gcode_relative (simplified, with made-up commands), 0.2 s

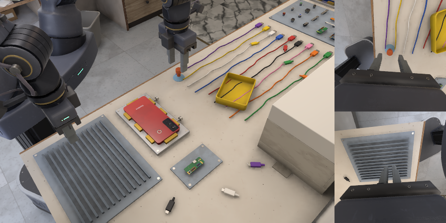R 380 -219 902, 0 0 -100, -89 46 0, 11. L 494 145 862, 0 0 -100, 88 -47 0, 46. Camera 738 -456 1372, -29 60 -75, 92 39 -5

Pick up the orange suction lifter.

T2 G91 G1 X-0.3 Y3.6 Z-15.1 A0.0 B0.0 C0.0 S30.3
